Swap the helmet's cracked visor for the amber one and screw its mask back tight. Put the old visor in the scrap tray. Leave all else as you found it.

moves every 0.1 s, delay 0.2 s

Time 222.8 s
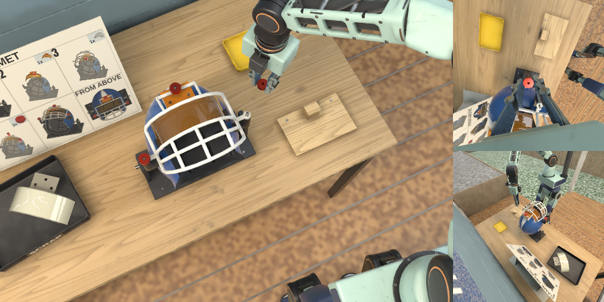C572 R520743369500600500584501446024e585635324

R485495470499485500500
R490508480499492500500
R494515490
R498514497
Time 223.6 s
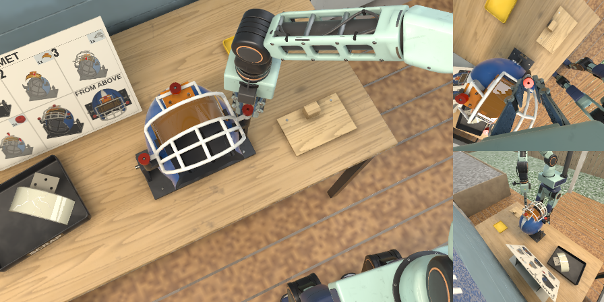C572 R512740352500600500597500477024e583630320

R499502501e501503503
R499505501e500504504
R500506500e499503503
R500505500501500500500e499502501
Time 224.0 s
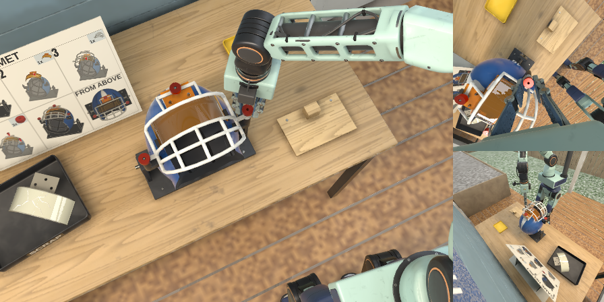C572 R512740352500600500597500477024e583631320

R500503500
hold
hold
R500504500
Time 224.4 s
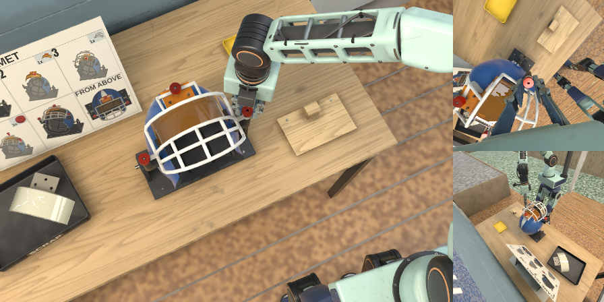C572 R512742352500600501597500477024e583632321

R500507500500504500500
R500505500499524500500
R500502500499547500500
R500500500500558500500
R499501500500559500500
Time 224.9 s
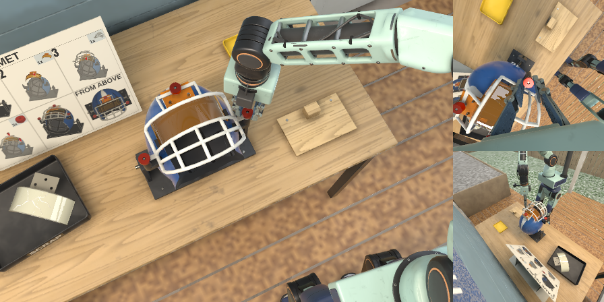C572 R512744352500600500593500462024e581632321

R499501500500559500500
R499501500500559500500
R499501500500560500500
R500501500500556500510e489495490
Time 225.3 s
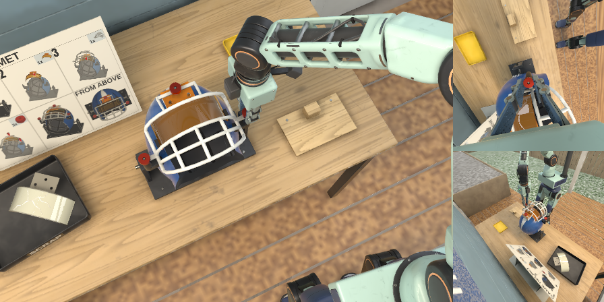C572 R512744352500600500530500405024e575627314

R500501501500533500508
R500500501500507500500
R500500500500476500500
R500500499500452500500
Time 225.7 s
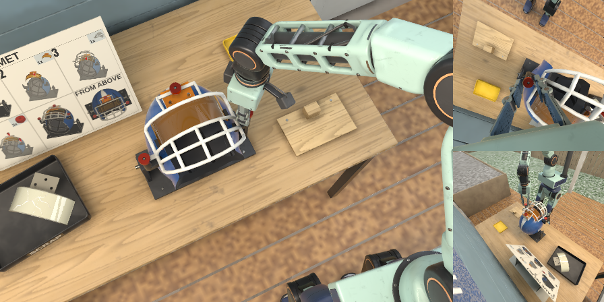C572 R512744352500600501458501409032e570625310

R501500500500443500500
R500500501500441500500
R500500500500441500500
R500500500501441500500
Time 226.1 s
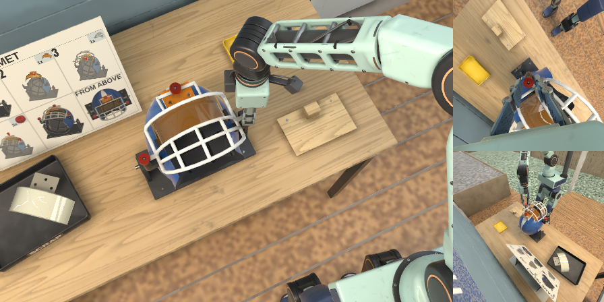C572 R512744352500600500514500401032e574627314

R500500500501441500500
R500500500500446500468e514512515
R500500500500467500500
R500500500500494500500
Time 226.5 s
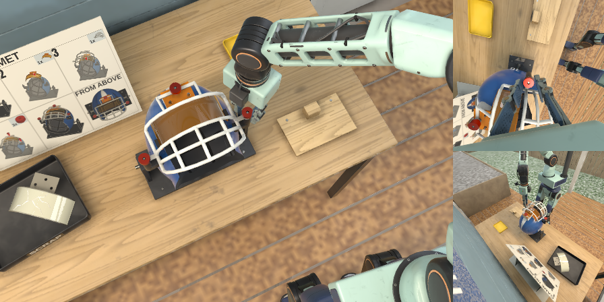C572 R512744352500600501586500448032e580630319

R500500500500524500500
R500500500500548500500
R500500500500557500500
R500500500500559500500
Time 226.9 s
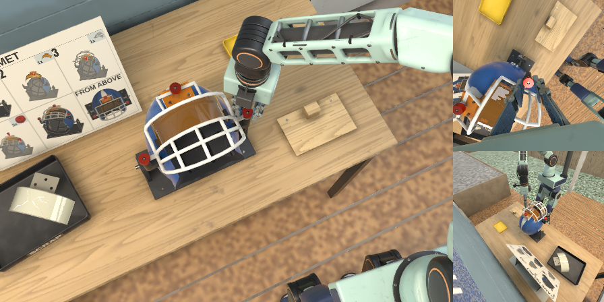C572 R512744352500600500592500461024e581631320

R500500500500559500500
R500500500500559500500e488494489
R500500500499559500500
R500500501499555501510
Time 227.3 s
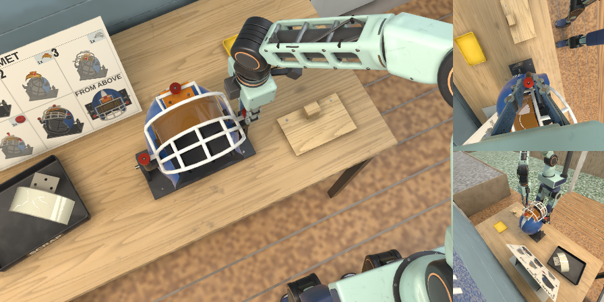C572 R512744352500600501529501404024e575627314

R500499501500534500508
R500499500500506500500
R500500500500476500500
R500501500500453500500
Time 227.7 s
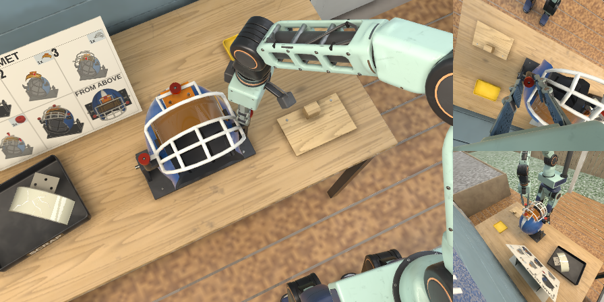C572 R512744352500600501457501410034e571625310

R500500500500443499500
R500500500500440499500
R500500500500441500500
R500500500500441500500
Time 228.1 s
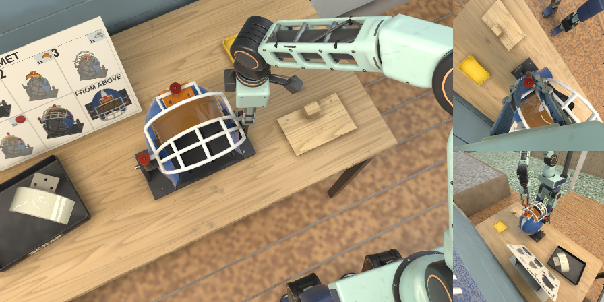C572 R512744352500600500514500401032e574626314

R500500500501441500500e516511515
R500500500501445500468
R501500500500467500500
R499500500500494500500
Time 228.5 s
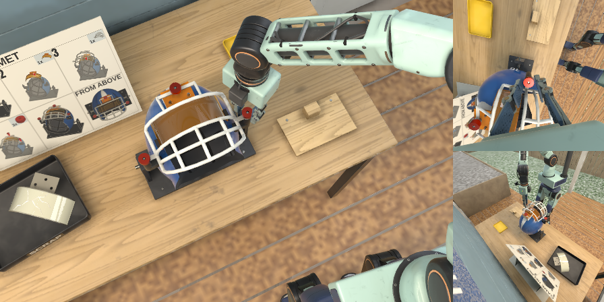C572 R512744352500600501586500449032e580631319

R499500500500524500500
R500500500499547501500
R499501500499558501500
R499501500500560500500
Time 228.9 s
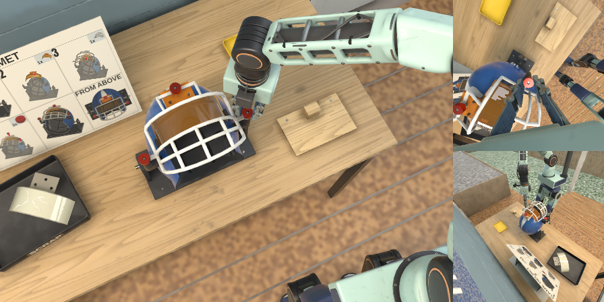C572 R512744352500600501592500461024e581631320

R499501500500558500500
R499501500500559500500
R499501500500560500500
R499501500499555500510
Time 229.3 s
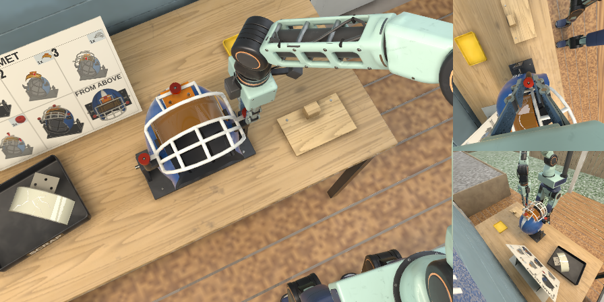C572 R512744352500600500529500404024e575627314

R499501501499533500508e495499496
R499501501500507500500
R501500500500476500500
R501499499500452500500
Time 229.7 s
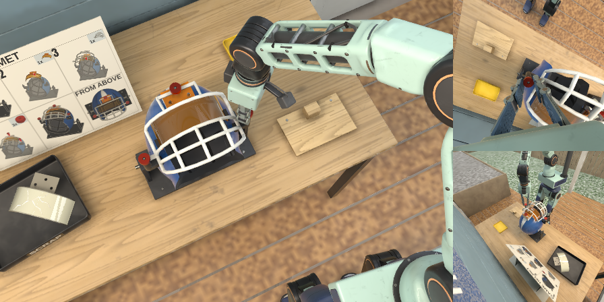C572 R512744352500600500457500410032e570625310

R500500500500443500500
R500501500501441500500
R500500500501440500500
R500500500500440500500
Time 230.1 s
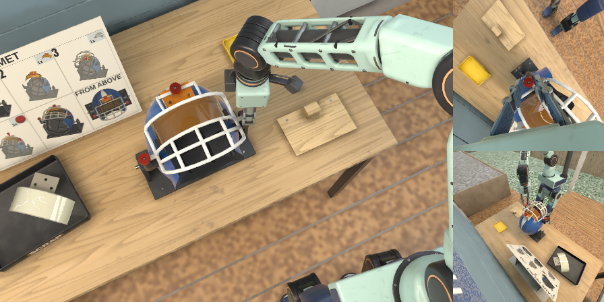C572 R512744352500600500513500401032e574627314

R500500501500441500500e515513516
R500500500501445500468
R500500500501467500500
R500500500500494500500
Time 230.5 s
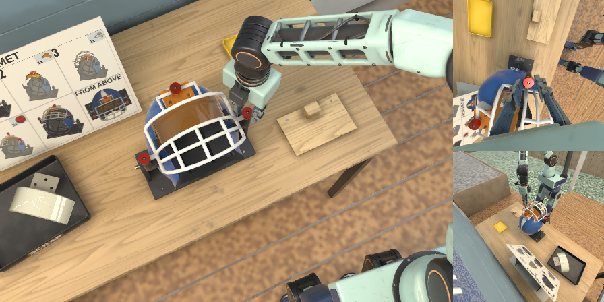C572 R512744352500600500586500449032e580631319

R500500500499525500500
R500500500499548500500
R499501500500558500500
R499501500500559500500e487491488
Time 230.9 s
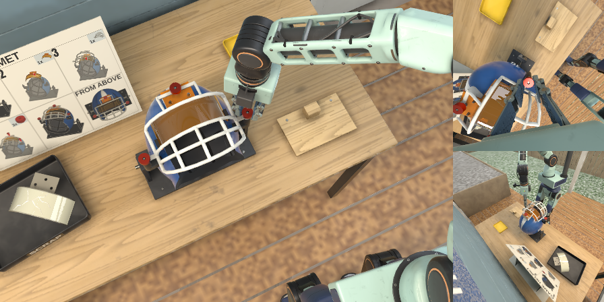C572 R512744352500600500592500461024e581631320

R499501500500559500500
R499501500500559500500
R499501500499559500500
R499501501499556500510
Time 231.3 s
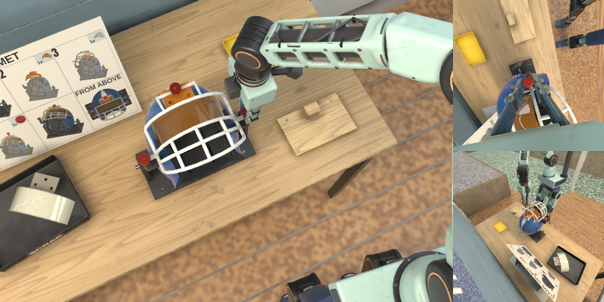C572 R512744352500600501529501404024e576627315

R499501501500534500508
R500500501500507500500
R501500499500475500500
R501500500500452500500
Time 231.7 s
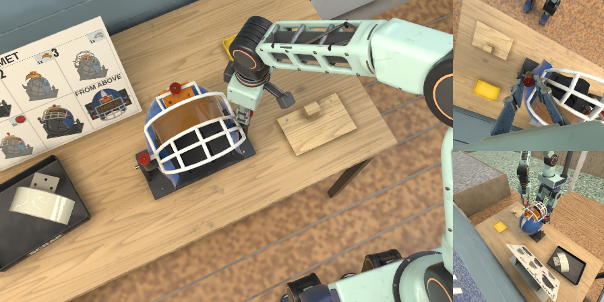C572 R512744352500600501457501410033e570625310

R500500500500442499500
R500500500500441500500e515509516
R500500500500441500500
R501500500501441500500
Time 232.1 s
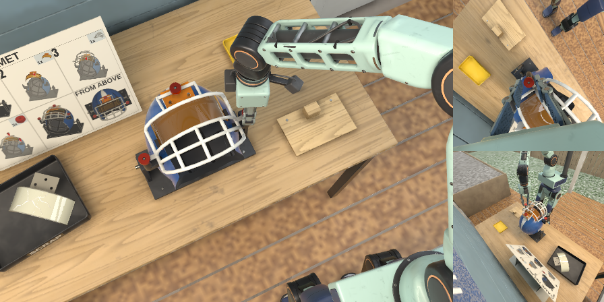C572 R512744352500600500514500401032e574626313

R499500500501441500500
R499500500500445500500
R500500501500466500500
R501500500500488500500
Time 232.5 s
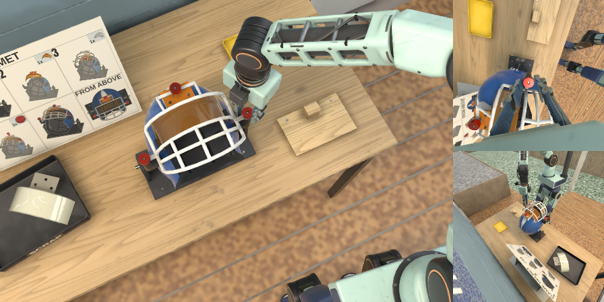C572 R512744352500600501586500449032e580630319

hold
hold
R500500500500502500468
R500500500500506500500
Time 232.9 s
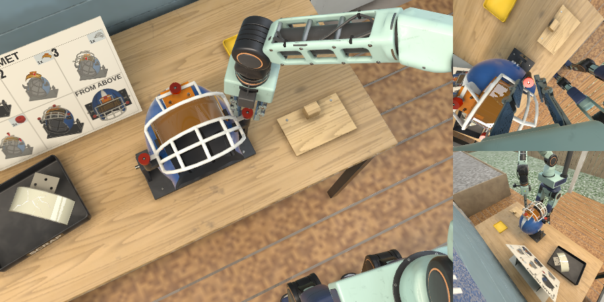C572 R512744352500600500597500477032e582632321

R500500500500526500500e496497496
R500501500500547500500
R500501500500558500500
R500501500500559500500
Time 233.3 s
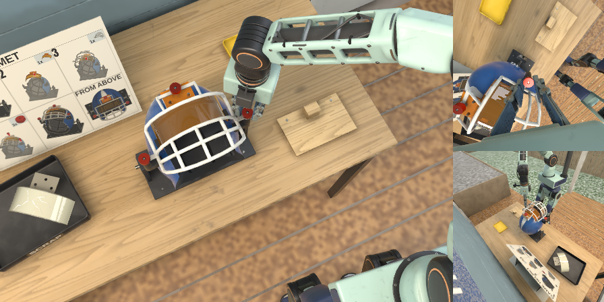C572 R512744352500600500592500461025e581631320

R500501500499558500500
R500501500499559500500
R500501500500560500500
R500501500500554500510
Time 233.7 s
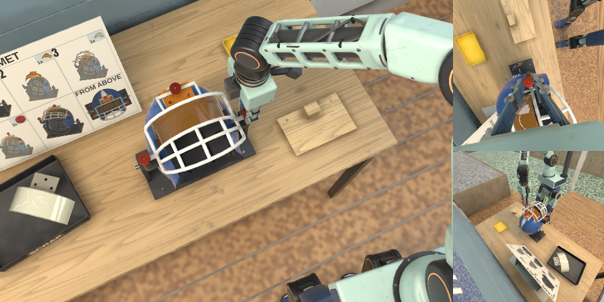C572 R512744352500600500529500404024e575627315

R500501501500533500508
R500501501500506500500
R499500500500476500500
R500499499501453500500e512506512
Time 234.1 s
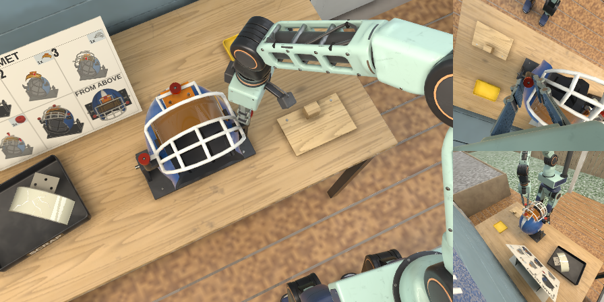C572 R512744352500600500457500409031e570625310

R500500500501442499500
R500500501500441499500
R499500500500441500500
R500500500500441500500
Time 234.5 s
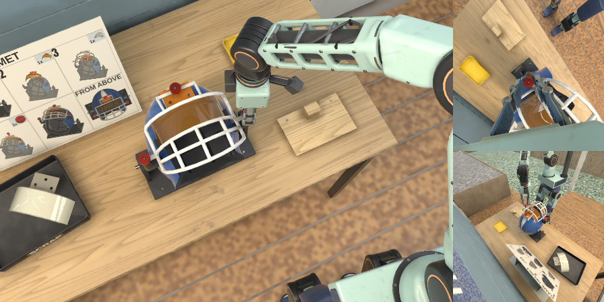C572 R512744352500600501514501401032e574627314

R501500500500442500500
R500500500500446500468
R500500500500466500500
R500500500500493500500
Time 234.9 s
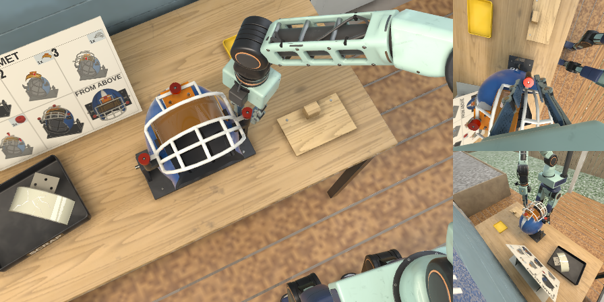C572 R512744352500600500586500448032e580631319

R500500500500524500500e497496496
R500500500500548500500
R500500500500558500500
R500500500500559500500
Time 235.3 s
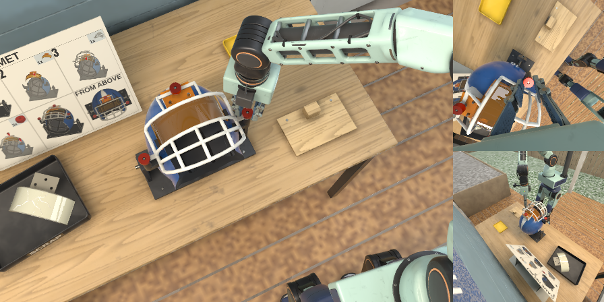C572 R512744352500600500592500461025e581632321

R500500500500559500500
R500500500500559500500
R500501500500559500500
R500501500500555500510
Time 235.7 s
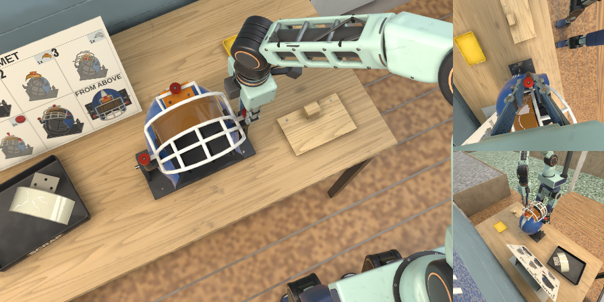C572 R512744352500600500529500404024e575627315

R500500501500534500507
R500500501500507500500e501501501
R499500500500476500500
R500500500500452500500
